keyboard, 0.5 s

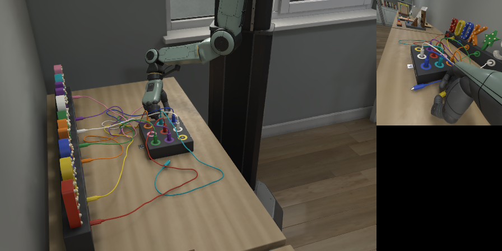R -108 823 1357, 31 94 -14, -42 0 -91, 10, tips 22 36 129, 23 77 130, 8 52 90, -14 49 80. Base. Camera 840, 0 53 85, 100 1 0

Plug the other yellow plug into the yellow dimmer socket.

> a4 f15 w2 q7
